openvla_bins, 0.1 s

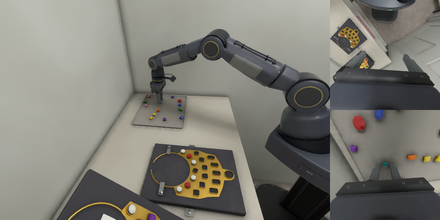R -29 -58 953, 5 82 57, -31 55 -77, 29. L 362 -33 108, 5 82 57, 64 41 -65, 110. Base. Camera 518, -5 -82 -57

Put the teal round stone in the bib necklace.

128 129 129 128 128 128 66 128 128 128 128 128 128 255 128 128 128
